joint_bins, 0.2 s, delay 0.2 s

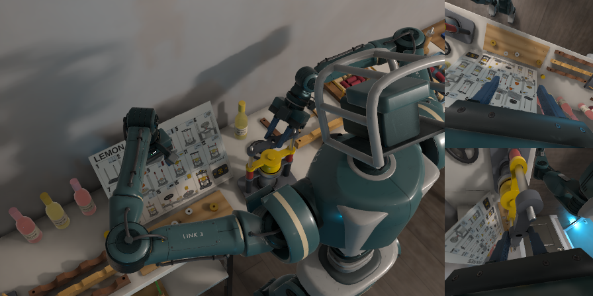R joints 95 41 -102 119 111 -47 -37, 347 -8 263, -15 61 -78, -97 -24 0, 37. L joints 124 72 -114 110 102 -94 41, 401 361 334, 1 1 -100, -9 100 0, 78. Torso joints 483. Base. Camera -243 536 1321, 50 -30 -81, -53 -85 -1

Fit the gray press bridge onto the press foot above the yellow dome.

128 128 127 129 126 129 131 116 128 128 128 128 128 128 128 181 128 128 128 128
